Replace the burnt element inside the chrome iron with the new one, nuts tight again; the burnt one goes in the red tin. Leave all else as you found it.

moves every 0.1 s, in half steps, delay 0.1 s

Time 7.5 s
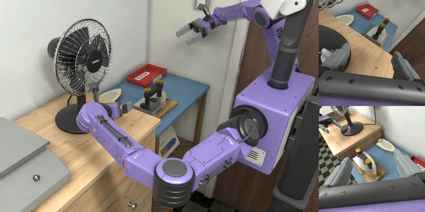C531 R531613588418543463458497590094e604565533 L468646486523536590596478484094e514628376

hold
B499500503
B496500512
B492500525
L501498496 B488500539
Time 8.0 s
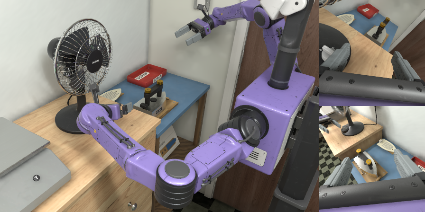C531 R529613586418543461456497590094e604565532 L468646483522536591596478486094e515628375

R501498494 B485499550
R499498494 L501498494 B482499560
B479499567
L502500498 B477498573
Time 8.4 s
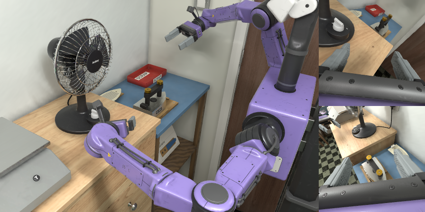C531 R518613567425543449443497582094e600566527 L473646457508536593597478501094e534628359

B476498578
R502498498 B475498580
B475498579
B476498578
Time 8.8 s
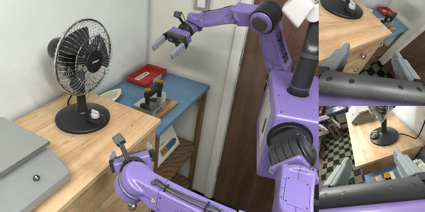C531 R507613537439543434426497567094e596566517 L489646419486536592595478523094e569629339

B477498574
B479498567
B481499559
R501500504 B484499549
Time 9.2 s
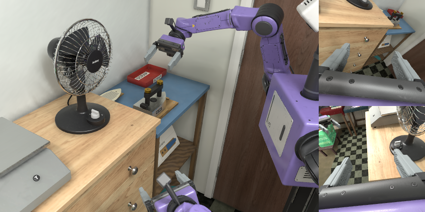C531 R503613508454543422413497550094e595566507 L510646389467536588588478542094e606629327

B488499539
B492499528
L496500503 B496499516
R497502505 L495500505
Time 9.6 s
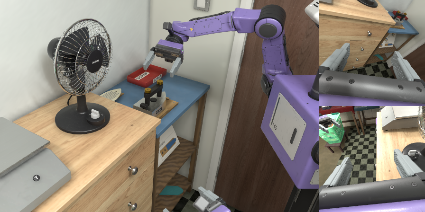C531 R503613494462543418409497540094e595566501 L523646376458536584583478551094e628629324

hold
hold
hold
hold
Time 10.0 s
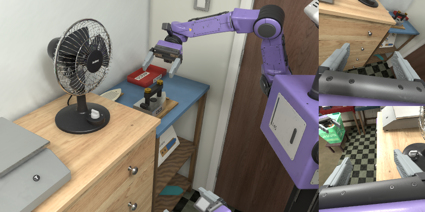C531 R503613494463543418408497540094e594565501 L522646377458536583583478551094e629628324

hold
hold
hold
B500500500
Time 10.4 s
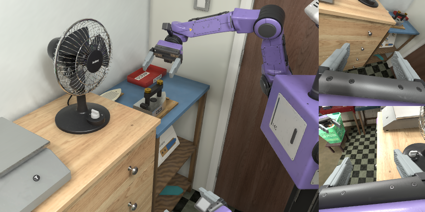C531 R503613494463543418408497540094e594565501 L522646376458536583583478551094e629628324

R500492500e500492500 L500492500e500492500
R500478500e500480500 L500480500e500480500
R500462500e500462500 L500462500e500462500
R500446502e502448502 L500446500e500450500
R502432502e505440503 L502430502e500442500
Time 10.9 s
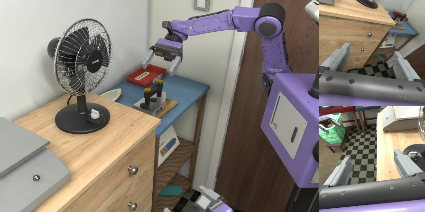C531 R503610494463543418408497540094e594563501 L522643376458536583583478551094e629626324

R502432500e504440501 L502432500e500440500
R500434500e502440502 L500434500e500440500
R500438500e500442500 L500438500e500440500
R500440500e500442500 L500440500e500442500
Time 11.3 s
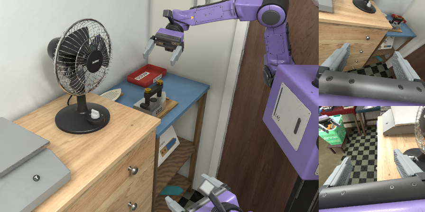C531 R503600494463543418408497540094e595554501 L523633376458536583583478551094e629617324

R500442500e500442500 L500442500e500442500
R500442500e500442500 L500444502e500442500
R500442500e500442500 L500442502e500442500
R500442500e500442500 L500442500e500442500
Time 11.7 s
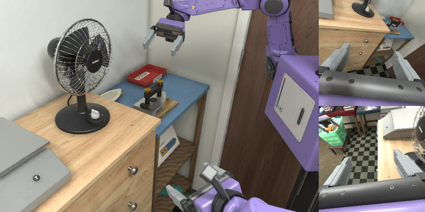C531 R503591494463543418408497540094e595545501 L522624376458536583583478551094e629608324

R500446500e498442500 L500446500e500444500
R500456500e495446497 L500456500e500444500
Re495462497 Le500460500
hold
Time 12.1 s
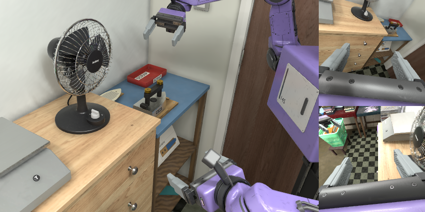C531 R503582494463543418408497540094e595536501 L522615376458536583583478551094e629599324

hold
hold
hold
hold
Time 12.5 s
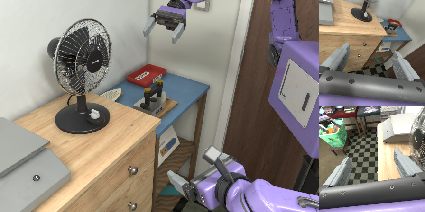C531 R503581494463543418408497540094e594534501 L522614376458536583583478551094e629596324

hold
R504502501500498498500
R510512498501492494500 L500498500
R518524497504486489500e493496526
R528536497505478485500e491494540
R540544497508472480500e490492557
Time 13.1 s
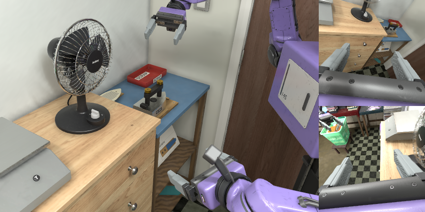C531 R504583493468545417407500536094e594534502 L522614376458536583583478551094e629596324

R553550500510464476500e487494572
R564552504511456473500e485496584
R571552511516448475500e484502597
R573550523518442478500e483508607
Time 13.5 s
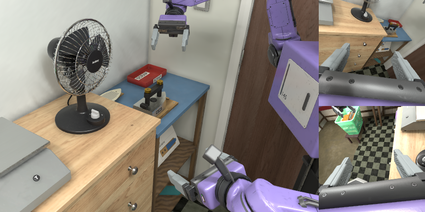C531 R513591493490552415402511518094e592532512 L522614376458536583583478551094e629596324

R572546539521440484500e485514615
R568540557523438492500e488522622
R557534575526438499500e491530628
R542532594530442507500e496540631
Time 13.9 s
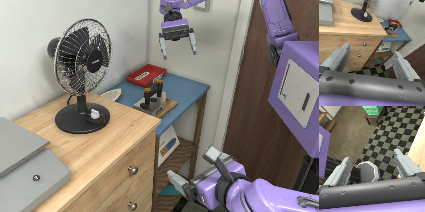C531 R524598499521560423403519488094e590534529 L522614376458536583583478551094e629596324

R523530612532448516500e500550630
R505528627535454524500e505558625
R487526639536464530500e508566621
R473522650537474534500e513572614
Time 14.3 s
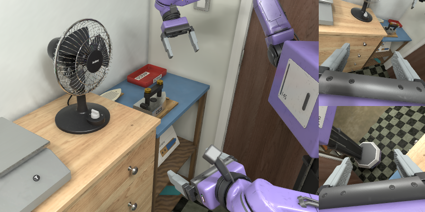C531 R527603515535574442408515464094e589541549 L522614376458536583583478551094e629596324

R460520656537484536500e516576605
R455516661537494536500e520578594
R455514661535502536500e522576583
R460512656533508533500e523572571
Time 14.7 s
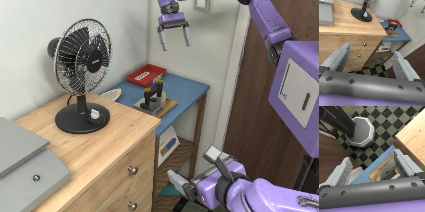C531 R522606539525588460410506457094e591552566 L522614376458536583583478551094e629596324

R466512647530512529500e524568561
R474510633527516525500e522560551
R481508615522516520500e520550539
R487508594517514515500e516540530
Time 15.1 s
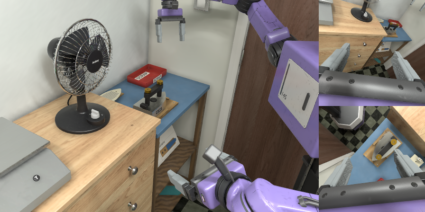C531 R517607561508596473407498464094e595563577 L522614376458536583583478551094e629596324

R492506569514510510500e512530520
R497504539509506506500
R497502519
R499500506502502502500
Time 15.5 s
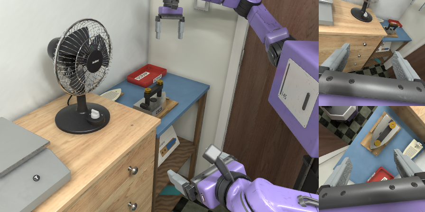C531 R515608572501598479405495469094e597569581 L522614376458536583583478551094e629596324

hold
hold
hold
B507500501
B519500503
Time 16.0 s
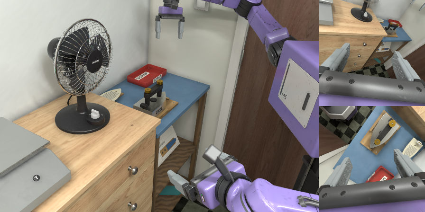C531 R515608572501598480405494469094e598569581 L522614376458536583583478551094e629596324

B534500506
B547500510
B557501512
B561501512
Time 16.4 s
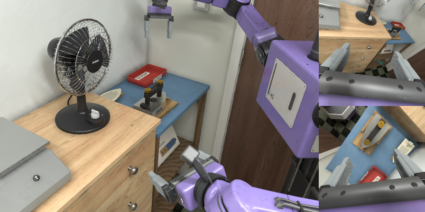C531 R499608569500598480406494468094e584569580 L509613373457536583582478553094e618596323

B561501510
B558501508
B550501508
B539500506
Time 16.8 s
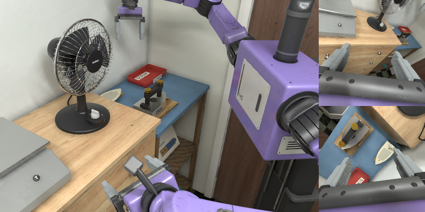C531 R470608562502598480407494465094e555569575 L486614367454536581580478555094e598596319

B525500503
hold
hold
hold
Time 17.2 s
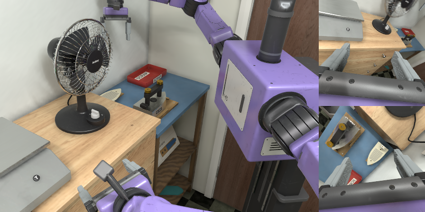C531 R459609559502598480407495464094e542569573 L477614364454536581580477556094e588596318

hold
hold
hold
hold
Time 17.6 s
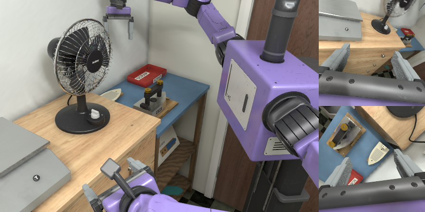C531 R460608560502598480407494464094e542569573 L479614364453536581580478556094e588596318

hold
hold
hold
hold
